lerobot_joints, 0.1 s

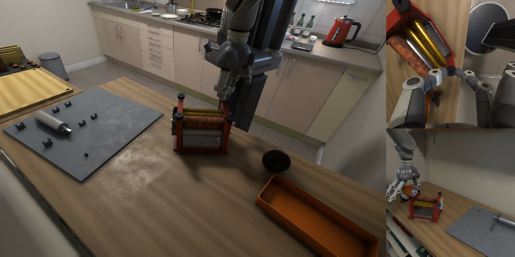R joints -57 7 -10 131 -11 49 -169, 322 280 165, 1 0 -100, -93 -37 -1, 16, tips 0 -20 175, 30 123 158, 0 20 178, -30 126 155. Torso joints 791. Base. Camera 745 682 480, -45 -62 -65, -84 54 7
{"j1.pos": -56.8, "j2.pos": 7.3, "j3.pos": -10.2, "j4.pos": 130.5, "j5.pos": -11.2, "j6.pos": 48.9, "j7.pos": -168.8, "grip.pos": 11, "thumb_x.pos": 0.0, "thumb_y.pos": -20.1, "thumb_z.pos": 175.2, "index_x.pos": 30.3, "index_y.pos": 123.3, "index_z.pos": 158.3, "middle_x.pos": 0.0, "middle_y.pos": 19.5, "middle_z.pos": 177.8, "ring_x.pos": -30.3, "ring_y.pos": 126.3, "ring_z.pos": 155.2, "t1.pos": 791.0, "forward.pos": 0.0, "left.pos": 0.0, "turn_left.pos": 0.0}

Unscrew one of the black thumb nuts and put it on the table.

{"j1.pos": -56.8, "j2.pos": 7.2, "j3.pos": -10.2, "j4.pos": 130.4, "j5.pos": -11.3, "j6.pos": 49.2, "j7.pos": -168.7, "grip.pos": 3, "thumb_x.pos": 0.0, "thumb_y.pos": -21.1, "thumb_z.pos": 175.2, "index_x.pos": 30.3, "index_y.pos": 123.5, "index_z.pos": 159.1, "middle_x.pos": 0.0, "middle_y.pos": 19.6, "middle_z.pos": 178.8, "ring_x.pos": -30.3, "ring_y.pos": 126.4, "ring_z.pos": 155.2, "t1.pos": 791.2, "forward.pos": 0.0, "left.pos": 0.0, "turn_left.pos": 0.0}
